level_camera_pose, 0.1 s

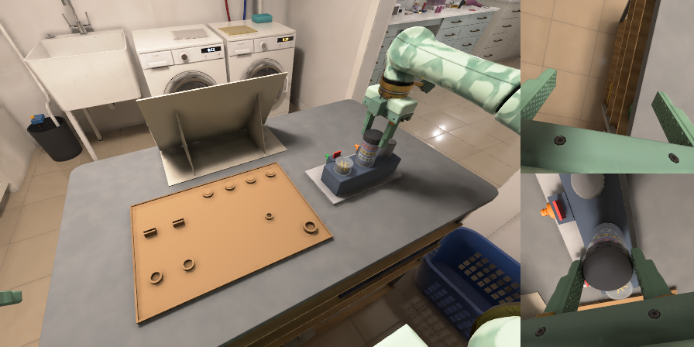R 307 360 515, 0 100 -1, 41 -1 -91, 53. L -493 445 116, -18 91 38, 91 0 42, 110. Base. Head -25 44. Camera 525, 0 70 72, 100 0 0
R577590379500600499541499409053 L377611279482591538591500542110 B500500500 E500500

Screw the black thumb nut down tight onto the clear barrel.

R577590379500600499540499408068
